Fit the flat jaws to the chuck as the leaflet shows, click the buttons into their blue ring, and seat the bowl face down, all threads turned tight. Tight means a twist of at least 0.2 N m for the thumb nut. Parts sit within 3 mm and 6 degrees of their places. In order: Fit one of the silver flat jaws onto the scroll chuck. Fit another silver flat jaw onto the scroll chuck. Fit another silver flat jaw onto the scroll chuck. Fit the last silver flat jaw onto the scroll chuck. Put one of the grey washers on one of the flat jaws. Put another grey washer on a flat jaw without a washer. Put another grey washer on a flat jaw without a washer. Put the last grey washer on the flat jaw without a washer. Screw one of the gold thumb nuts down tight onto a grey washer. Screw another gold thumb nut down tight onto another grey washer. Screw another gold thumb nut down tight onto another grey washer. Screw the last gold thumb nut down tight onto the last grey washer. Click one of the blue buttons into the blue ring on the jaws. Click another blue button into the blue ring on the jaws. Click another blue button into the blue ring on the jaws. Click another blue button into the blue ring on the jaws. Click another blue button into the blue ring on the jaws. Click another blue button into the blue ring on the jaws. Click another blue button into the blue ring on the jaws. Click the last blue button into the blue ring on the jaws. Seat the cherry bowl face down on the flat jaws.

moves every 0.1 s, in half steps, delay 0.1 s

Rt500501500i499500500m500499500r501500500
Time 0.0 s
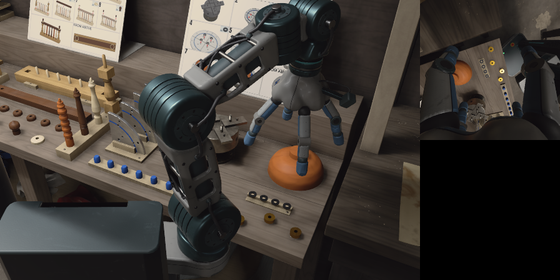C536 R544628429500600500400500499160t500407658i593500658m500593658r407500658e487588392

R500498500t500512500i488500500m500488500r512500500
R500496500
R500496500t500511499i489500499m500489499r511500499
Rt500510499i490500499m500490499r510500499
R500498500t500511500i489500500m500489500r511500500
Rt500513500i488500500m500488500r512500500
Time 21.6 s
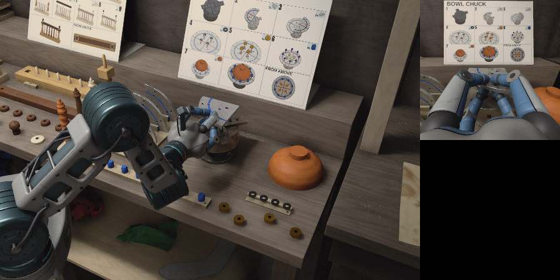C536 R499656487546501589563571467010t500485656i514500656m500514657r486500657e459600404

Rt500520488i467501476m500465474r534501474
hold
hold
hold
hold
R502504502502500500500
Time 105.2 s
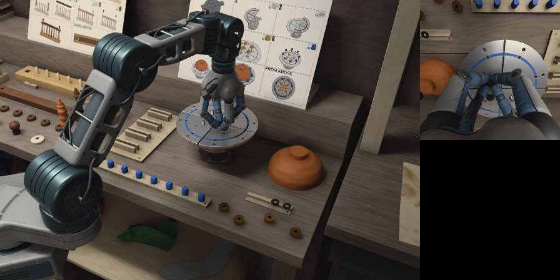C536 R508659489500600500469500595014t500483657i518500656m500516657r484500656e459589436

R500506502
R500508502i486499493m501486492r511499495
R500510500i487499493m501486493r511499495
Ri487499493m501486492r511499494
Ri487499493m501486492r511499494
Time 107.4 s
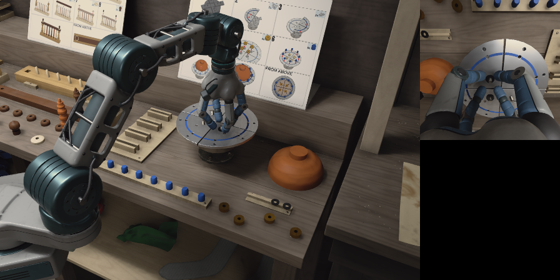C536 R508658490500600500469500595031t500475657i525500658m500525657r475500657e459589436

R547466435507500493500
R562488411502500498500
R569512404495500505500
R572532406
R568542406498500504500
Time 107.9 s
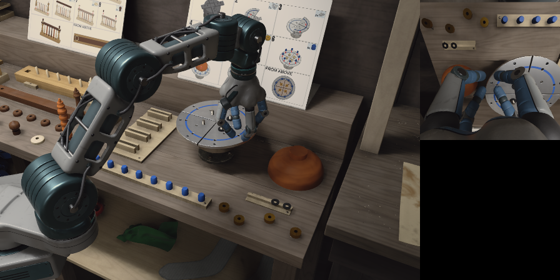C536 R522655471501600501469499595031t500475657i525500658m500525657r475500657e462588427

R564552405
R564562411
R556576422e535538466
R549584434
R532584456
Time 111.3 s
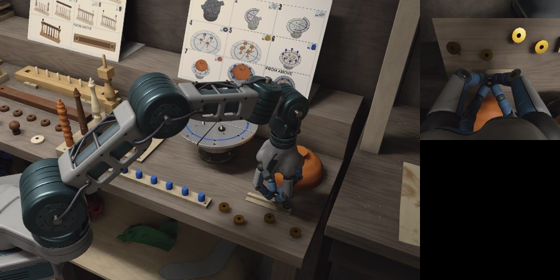C536 R541679445500600501469499595014t500482656i517500657m500515656r483500656e476599417

R457416571
R446432588e471480537
R442446595
R439460599
R436470605500500500500
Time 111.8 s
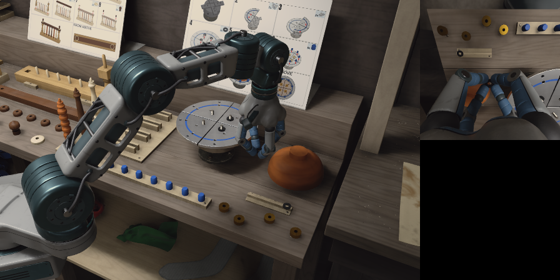C536 R529659464501600501469500595014t500482656i516500656m500516656r483500656e468592425

R434478607502500498500i488499494
R434484605
R434492605502500498500
R436498607
R441506597500498502500e489518557
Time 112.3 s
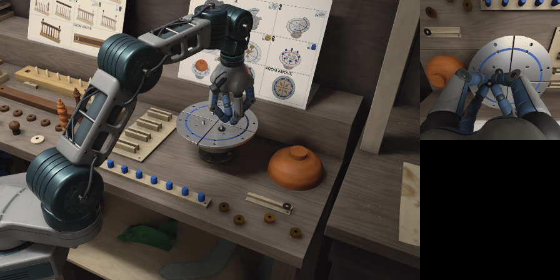C536 R512654491502600502469499595014t500482656i516500657m500516657r483500656e461589438

R454514579498500504500
R472526547498500504500
R487530523
R498520504
R500508498
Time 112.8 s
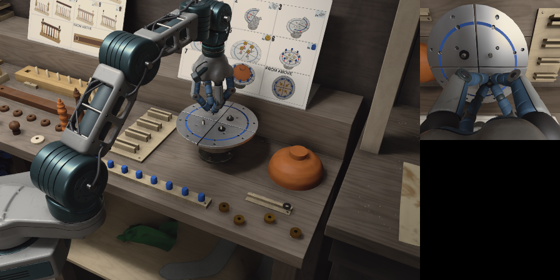C536 R501658509500600500469500595014t500482656i516500657m500516657r483500656e459593450

hold
hold
hold
R500502500
R500504502
R498508502
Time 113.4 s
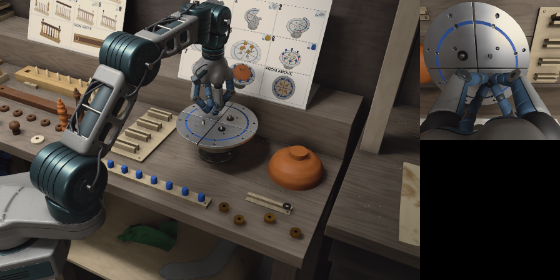C536 R501659508500600500469500595014t500482656i516500657m500516657r483500656e459593450

R500510502
R500508500i487499493r512499494
hold
hold
Ri487499493r512499494
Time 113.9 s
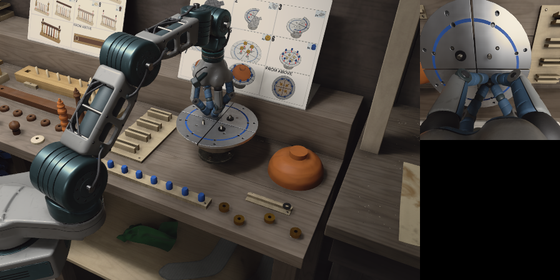C536 R501661509500600500469500595014t500482656i516500657m500516657r483500656e459594450

Ri487499493r512499494
Rt500506497i490499495m500490495r509499495
Rt500502500i497500499m500497499r503500499
Rt500499500i501500500m500501500r499500500
Rt500497500i503500500m500503500r497500500
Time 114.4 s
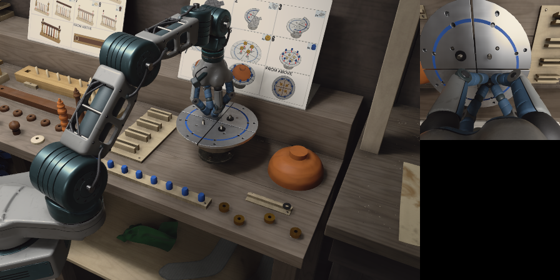C536 R501661509500600500469500595015t500482656i516500657m500516657r482500656e459594450

Rt500495500i504500500m500504500r496500500
Rt500496500
Ri505500500m500505500r497500500
Rt500498500m500504500r497500500
Ri504500500
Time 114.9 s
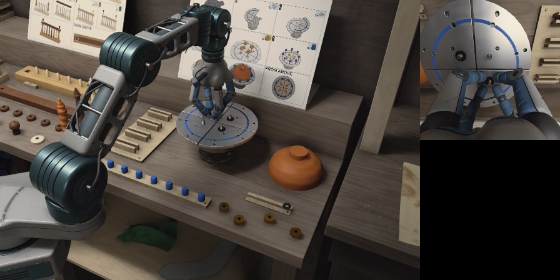C536 R501661509500600500469500595025t500477657i521500657m500521657r478500657e459594450

Rt500499501r498500501
R500496500t500499501m500501501
R500480498
R505464493m500501500
R525464463500500498500
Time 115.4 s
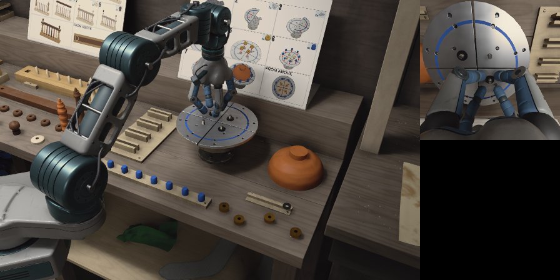C536 R501658508500600501469500595030t500475657i525500657m500525658r475500657e459593450

R547474429502500496500
R562484405
R567492398502500498500
R569500398500500500500
R569506398498500502500
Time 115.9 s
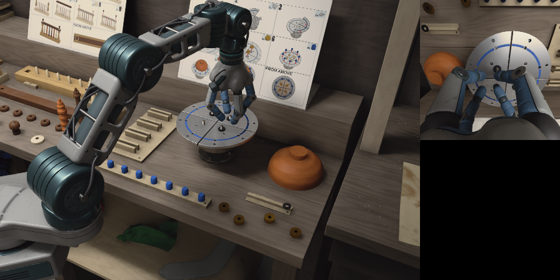C536 R515653488502600502468499595031t500475657i525500657m500525657r475500657e462590438

R570512396e534516454
R569518398498500504500
R567524398
R567532404
R564544407
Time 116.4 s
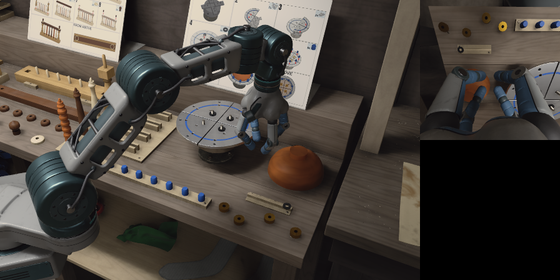C536 R533658462499600501468499595031t500475657i525500657m500525657r475500657e471593426

R562556409
R552574422
R542586437
R527586461
R512576481
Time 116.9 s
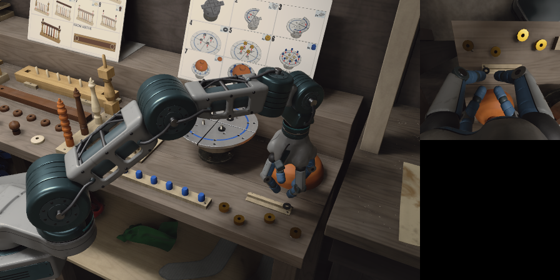C536 R547676442499600501468499595031t500475657i525500657m500525657r475500657e480602417

R502560496
R500544500
R500526500
hold
hold
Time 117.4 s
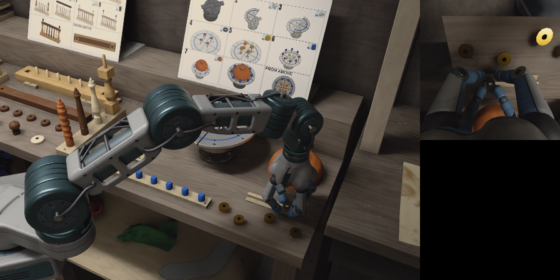C536 R548688440500600501468499595030t500475657i525500657m500525657r475500657e482606416

R500500502i500500501
hold
hold
R501500504
Ri501500500
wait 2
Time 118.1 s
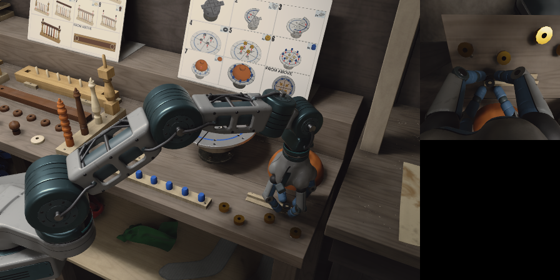C536 R548688441500600501468499595031t500475657i525500657m500525657r475500657e482606417

Rt500505500i495500500m500496500r505500500
hold
Rt500505500m500496500r505500500
Rt500505500i495500500m500496500r505500500
R500502502t500500499i495500500m500496500r505500500
Rt500499499i495500500m500496500r505500500
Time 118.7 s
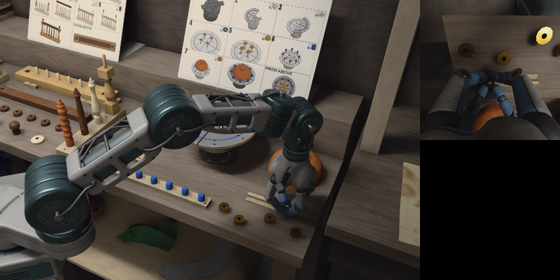C536 R548688441500600500469500595021t500480658i519500658m500520657r481500658e482606417

Ri500500499m500495500r500500499
Rt500504499i495500497m500497498r505500497
Rt500508498i490500495m500492496r511500495
Rt500511496i484500492m500487492r516500492
R500498500i483500492m500486492r516500492
R500480502
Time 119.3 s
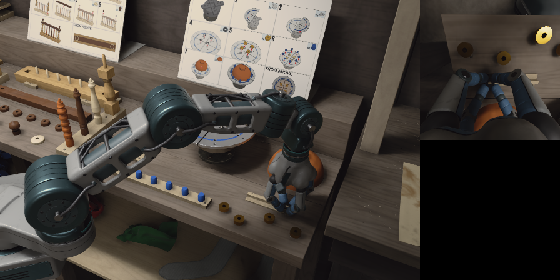C536 R548688441500600501468499595016t500482657i518500657m500517657r483500657e482606417

R497456506m500488494
R484432518e480474501
R465418534t500508496e469464506
R447416554
R435426568
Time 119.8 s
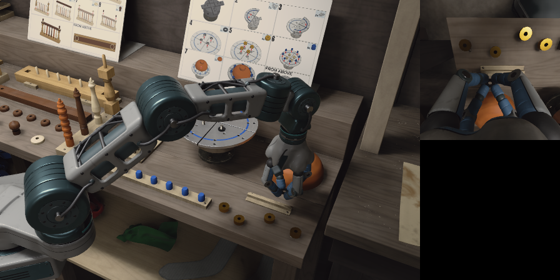C536 R545675445500600501468499595014t500483656i517500657m500516656r484500657e478601417

R428438578
R423446581
R418452586
R416458586
R416466586502500498500i484501491r514501492
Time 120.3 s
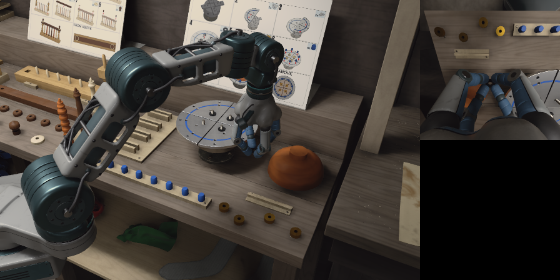C536 R526659464501600501468500595013t500483656i517500657m500516656r484500657e466590424

R416472586504500497500i484501492m501489495r514501493e457482521
R414478588504500497500i484501492r514501493e459488521
R416488586504500499500i484501492r515501493
R425504579500500502500i484502492m501488494r515502493
R441520565495500505500i484502492r515502492
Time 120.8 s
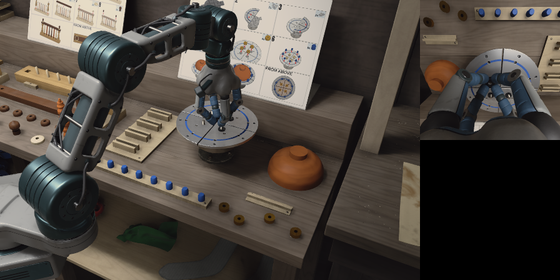C536 R503652487503600503469498595014t500483656i517500657m500517657r484500657e454585430

R467534540495500505500i484502492r515502492
R488536515498500504500i484502492r515502492
R498522500i484502492r515502492
Ri484502492m501488494r515502492
R500500500i484502492m501488494r515502492
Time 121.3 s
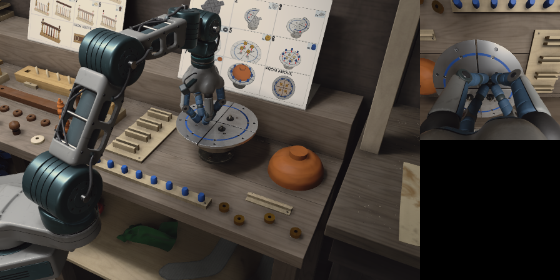C536 R495659496500600500469500595014t500483656i517500657m500517657r484500657e453587437

R500500500i484503492m501488494r515503492
Ri484503492m501488494r515503492
R500502500i484503492m501488494r515503492
R500504502i484503492m501488494r515503492
R502508502i484503492m501488494r515503492
R502510502i484503491r515503492
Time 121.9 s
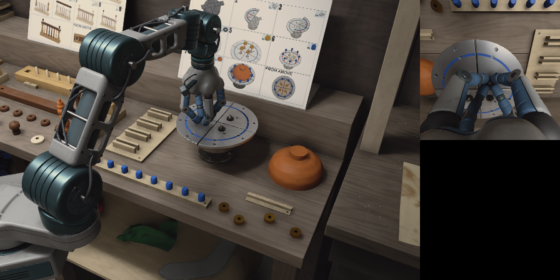C536 R495660496500600500469500595014t500483656i517500657m500517657r484500657e453587437

R500508500i484503491r515503492
Ri485503492r515503492
Ri485503492m501487493r515503492
Ri485503492m501487493r515503492
Ri485503492m501487493r515503492
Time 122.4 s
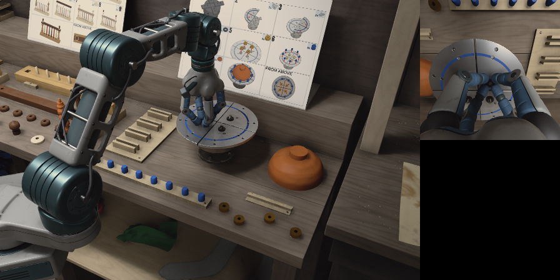C536 R495661496500600500469500595014t500483656i517500657m500516657r484500657e454587437

Rt500506497i488503494m501490495r511503494
Rt500502499i496501498m500497498r504501498
Rt500499500i501500500m500501500r499500500
Rt500497500i503500500m500503500r497500500
Rt500495500i505500500m500505500r495500500
Rt500488500i512500500m500512500r487500500
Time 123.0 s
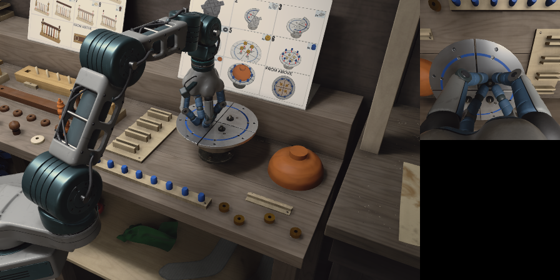C536 R495661496500600500469500595018t500481657i519500657m500518657r482500658e454587437

Rt500491501m500510501r489500500
Ri508500500r493500500
Ri504500500
hold
Ri500500501
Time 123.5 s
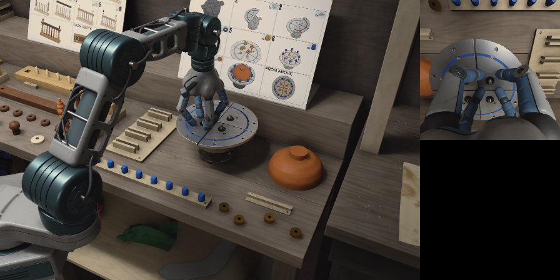C536 R495661496500600500469500595039t500471657i531500657m500529658r471500657e454587437

Ri499500500
R500496498t500499500
R502480498i499500500
R503464490500506500500
R509464459502528500500
R520476420502554498500
R528490391502570500500
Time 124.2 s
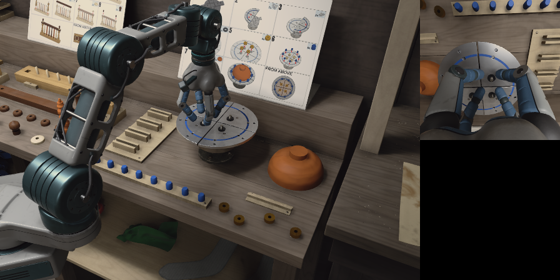C536 R496656493500600501476499597040t500470657i530500658m500529658r471500657e453585434

R529500383500578502500
R529512381498580502500
R530520379498580502500
R529530383498578502500e496500439
R528542389500574502500
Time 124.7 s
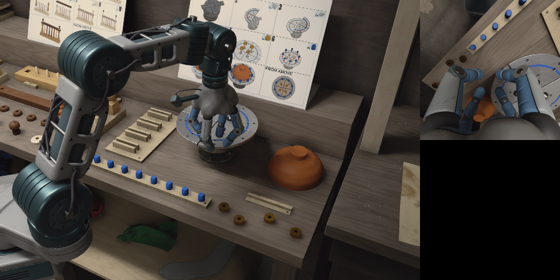C536 R504657463501600500544499590040t500470657i529500658m500529658r471500657e450580415

R524558404500564500500
R520568424500552500500
R512562453500532500500
R505548478500514500500
R501526494
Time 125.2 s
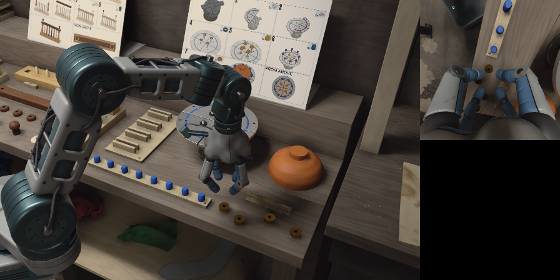C536 R510671441500600500583500556040t500470657i529500658m500529658r471500657e451581405

hold
R500500500
hold
hold
R500518500
R500538500
